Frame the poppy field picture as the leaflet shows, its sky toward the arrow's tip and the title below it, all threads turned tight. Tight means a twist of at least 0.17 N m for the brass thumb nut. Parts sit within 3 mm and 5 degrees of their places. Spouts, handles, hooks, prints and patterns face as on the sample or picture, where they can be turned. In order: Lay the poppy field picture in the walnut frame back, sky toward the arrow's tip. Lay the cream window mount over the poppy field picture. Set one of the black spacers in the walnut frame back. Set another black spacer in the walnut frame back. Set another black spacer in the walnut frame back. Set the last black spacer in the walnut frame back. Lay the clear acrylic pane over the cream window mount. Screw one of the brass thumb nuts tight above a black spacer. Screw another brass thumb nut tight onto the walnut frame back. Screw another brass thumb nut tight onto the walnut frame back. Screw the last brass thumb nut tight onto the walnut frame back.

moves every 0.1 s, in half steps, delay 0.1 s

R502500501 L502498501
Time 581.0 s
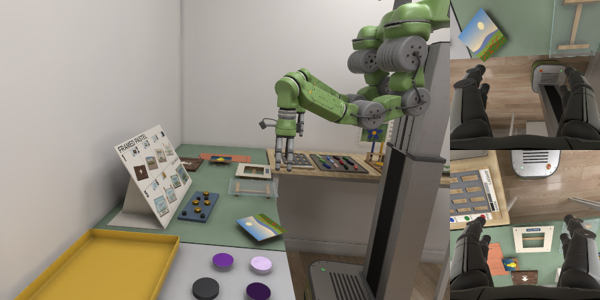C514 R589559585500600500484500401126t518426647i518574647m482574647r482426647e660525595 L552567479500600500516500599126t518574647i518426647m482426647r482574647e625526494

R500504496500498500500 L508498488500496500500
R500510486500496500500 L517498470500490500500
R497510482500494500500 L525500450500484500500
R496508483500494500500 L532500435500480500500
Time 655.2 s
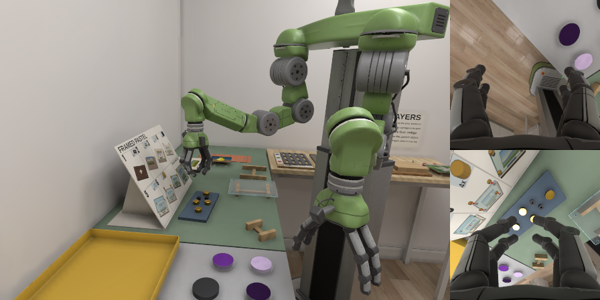C514 R479583488504600496577499564026t518479647i518521646m482521646r482479646e542541525 L556584367500600500440500580126t518574647i518426647m482426647r482574647e596542429

R609502468497470498500e560514522
R604506472497472498500e555508526
R585520479498478499500
R559536486499484497500
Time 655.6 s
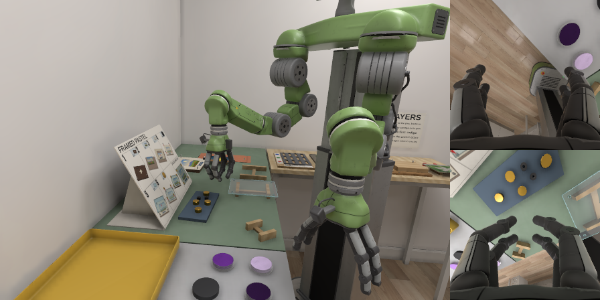C514 R500584480505600496561500579026t518479647i518521646m482521646r482479646e554544529 L556583367500600500440500580126t518574647i518426647m482426647r482574647e596543429

R533538493
R511530498
R502518501
R501510503
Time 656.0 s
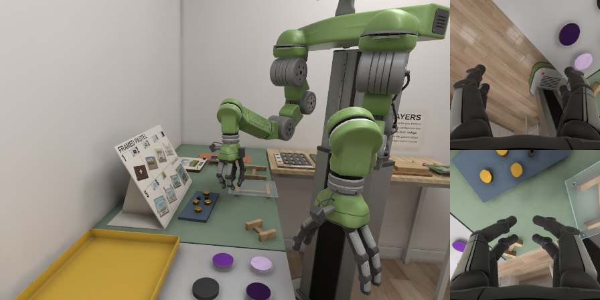C514 R509590478506600496555500583026t518479647i518521646m482521646r482479646e558548532 L556584367500600500440500580126t518574647i518426647m482426647r482574647e596543429

hold
hold
hold
hold
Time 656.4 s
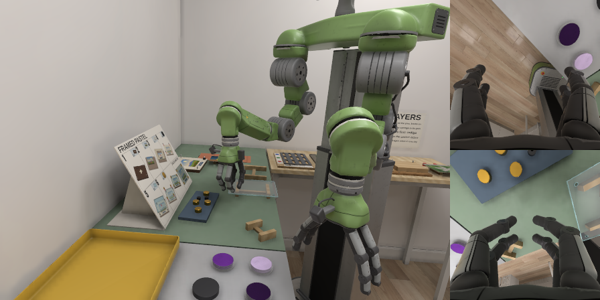C514 R509592478507600496556500583026t518479647i518521646m482521646r482479646e558549532 L556583367500600500440500580126t518574647i518426647m482426647r482574647e596543429

hold
R501500503
R500500504
hold
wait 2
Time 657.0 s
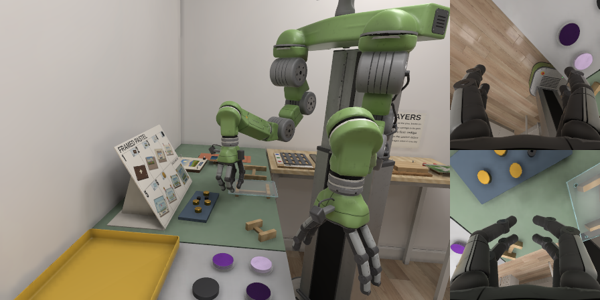C514 R508592478507600496556500583026t518479647i518521646m482521646r482479646e558549532 L556584367500600500440500580126t518574647i518426647m482426647r482574647e596543429

B500497496
B500490483
B499479465
B498469448
B497461437
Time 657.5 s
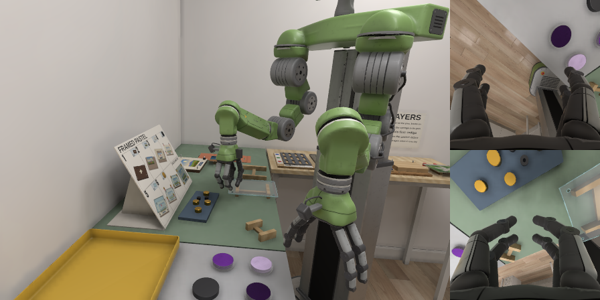C514 R506592485506600496559499580026t518479647i518521646m482521646r482479646e558549538 L549584371500600500443499582126t518574647i518426647m482426647r482574647e591543433

R500500512 B496458432
B496460435
B497466443
B498475458
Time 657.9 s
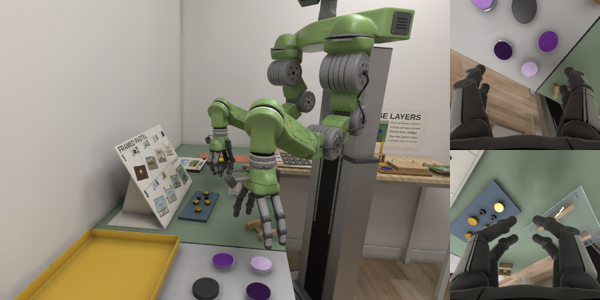C514 R498592521506600494573500568026t518479647i518521646m482521646r482479646e561549561 L519583401500600499460501592126t518574647i518426647m482426647r482574647e573543452

B499486476
hold
hold
hold
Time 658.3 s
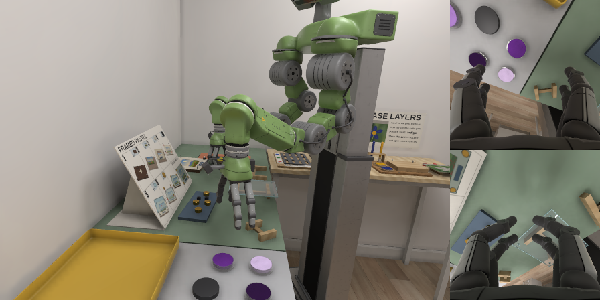C514 R498592536505600494579500562026t518479647i518521646m482521646r482479646e563549571 L509583415500600499468501595126t518574647i518426647m482426647r482574647e566543461

hold
hold
hold
R497502486498496496500
